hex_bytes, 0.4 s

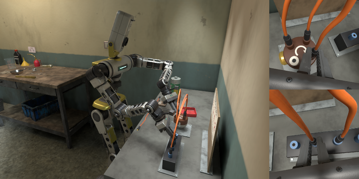R 208 595 784, 58 79 -18, -29 -1 -96, 13. L 277 563 1008, 42 72 -54, -79 0 -61, 13. Base. Camera 717, 0 37 93, 100 1 0

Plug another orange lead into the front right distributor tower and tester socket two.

7F780A808800800800FFF7F67FC809800800800FFF800800800
